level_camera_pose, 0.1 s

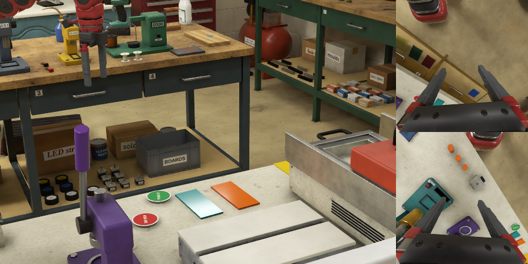R -480 525 1130, 0 100 0, 35 0 94, 80. L -304 502 1729, 0 100 0, 35 0 94, 80. Camera 1607, -1 36 93, 100 2 0
R380631532500600500535500594080 L424625682500600500535500594080

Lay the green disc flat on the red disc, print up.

R380638533 L424632682
